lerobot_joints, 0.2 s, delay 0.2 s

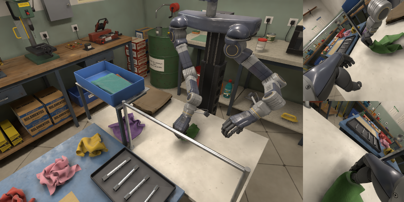R joints -63 46 32 45 -51 -56 49, 520 190 43, 5 0 -100, 100 4 5, 0, tips 16 39 125, 22 51 126, 3 48 125, -13 47 121, -28 49 109. L joints 97 56 -77 89 94 -72 -57, 424 417 174, 13 -11 -99, -78 61 -17, 62, tips 15 -8 124, 21 -85 125, 4 -85 125, -12 -86 121, -28 -88 109. Torso joints 627. Base. Camera 1137 610 845, -55 -59 -58, -71 70 -5
{"right_j1.pos": -63.1, "right_j2.pos": 46.1, "right_j3.pos": 32.2, "right_j4.pos": 44.6, "right_j5.pos": -51.5, "right_j6.pos": -56.4, "right_j7.pos": 48.6, "right_grip.pos": 0, "right_thumb_x.pos": 15.6, "right_thumb_y.pos": 39.1, "right_thumb_z.pos": 125.0, "right_index_x.pos": 21.6, "right_index_y.pos": 50.8, "right_index_z.pos": 125.8, "right_middle_x.pos": 3.2, "right_middle_y.pos": 47.5, "right_middle_z.pos": 125.3, "right_ring_x.pos": -12.9, "right_ring_y.pos": 47.1, "right_ring_z.pos": 121.4, "right_little_x.pos": -27.8, "right_little_y.pos": 49.2, "right_little_z.pos": 109.2, "left_j1.pos": 97.3, "left_j2.pos": 56.2, "left_j3.pos": -76.9, "left_j4.pos": 88.5, "left_j5.pos": 93.6, "left_j6.pos": -72.4, "left_j7.pos": -56.8, "left_grip.pos": 65, "left_thumb_x.pos": 15.3, "left_thumb_y.pos": -8.1, "left_thumb_z.pos": 123.9, "left_index_x.pos": 20.8, "left_index_y.pos": -85.1, "left_index_z.pos": 125.2, "left_middle_x.pos": 3.7, "left_middle_y.pos": -85.3, "left_middle_z.pos": 124.8, "left_ring_x.pos": -12.3, "left_ring_y.pos": -86.1, "left_ring_z.pos": 121.4, "left_little_x.pos": -27.6, "left_little_y.pos": -87.7, "left_little_z.pos": 109.3, "t1.pos": 626.8, "forward.pos": 0.0, "left.pos": 0.0, "turn_left.pos": 0.0}

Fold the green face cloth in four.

{"right_j1.pos": -62.8, "right_j2.pos": 45.7, "right_j3.pos": 32.0, "right_j4.pos": 44.3, "right_j5.pos": -51.2, "right_j6.pos": -55.2, "right_j7.pos": 47.8, "right_grip.pos": 0, "right_thumb_x.pos": 20.5, "right_thumb_y.pos": 80.7, "right_thumb_z.pos": 100.9, "right_index_x.pos": 18.4, "right_index_y.pos": 26.9, "right_index_z.pos": 114.1, "right_middle_x.pos": 5.8, "right_middle_y.pos": 35.3, "right_middle_z.pos": 118.6, "right_ring_x.pos": -12.9, "right_ring_y.pos": 47.0, "right_ring_z.pos": 121.4, "right_little_x.pos": -27.8, "right_little_y.pos": 49.9, "right_little_z.pos": 109.2, "left_j1.pos": 96.9, "left_j2.pos": 56.2, "left_j3.pos": -76.8, "left_j4.pos": 88.0, "left_j5.pos": 93.8, "left_j6.pos": -72.6, "left_j7.pos": -57.4, "left_grip.pos": 65, "left_thumb_x.pos": 15.4, "left_thumb_y.pos": -8.2, "left_thumb_z.pos": 123.9, "left_index_x.pos": 20.8, "left_index_y.pos": -85.3, "left_index_z.pos": 125.2, "left_middle_x.pos": 3.7, "left_middle_y.pos": -85.4, "left_middle_z.pos": 124.8, "left_ring_x.pos": -12.3, "left_ring_y.pos": -86.1, "left_ring_z.pos": 121.3, "left_little_x.pos": -27.3, "left_little_y.pos": -88.2, "left_little_z.pos": 109.6, "t1.pos": 626.8, "forward.pos": 0.0, "left.pos": 0.0, "turn_left.pos": 0.0}
